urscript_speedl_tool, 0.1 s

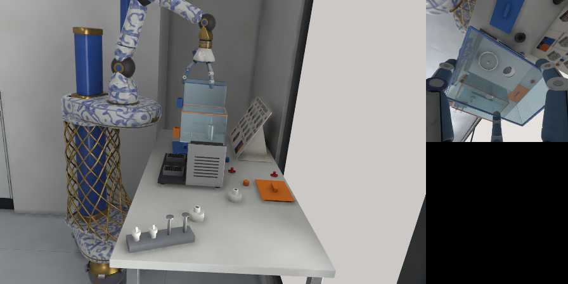R -29 229 1490, -1 100 0, 100 1 2, 142, tips 0 -80 146, 70 40 146, -71 40 146. Base. Camera 1349, 3 32 95, 100 -9 0

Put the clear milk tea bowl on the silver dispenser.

speedl(in_tool([-0.022, 0.006, 0.028, 0.00, 0.00, 0.00]), a=5)
rq_move(20)
set_thumb([0.000, 0.000, 0.000])
set_index([0.000, 0.000, 0.000])
set_middle([0.000, 0.000, 0.000])
set_base([0.000, 0.000, 0.00])
